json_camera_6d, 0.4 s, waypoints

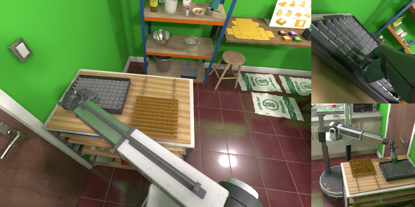R -385 3 911, 3 55 83, 4 -83 55, 1, tips 15 40 122, 24 56 122, 7 55 123, -8 28 64, -18 30 56. Base. Head 10 53. Camera 1669, 0 -60 -80
{"arm": {"position": [-0.385, 0.003, 0.911], "rotation": [-0.999, -0.013, 0.050, 0.038, -0.834, 0.550], "gripper": 0.001, "thumb": [0.015, 0.040, 0.122], "index": [0.024, 0.056, 0.122], "middle": [0.007, 0.055, 0.123], "ring": [-0.008, 0.028, 0.064], "little": [-0.018, 0.030, 0.056]}, "base": [0.000, 0.000, 0.000], "head": [0.182, 0.933]}

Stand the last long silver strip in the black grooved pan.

{"arm": {"position": [-0.384, 0.003, 0.912], "rotation": [-0.999, -0.014, 0.048, 0.038, -0.834, 0.551], "gripper": 0.003, "thumb": [0.015, 0.039, 0.121], "index": [0.024, 0.058, 0.122], "middle": [0.006, 0.055, 0.123], "ring": [-0.007, 0.028, 0.064], "little": [-0.017, 0.031, 0.057]}, "base": [0.000, -0.001, 0.000], "head": [0.182, 0.933]}
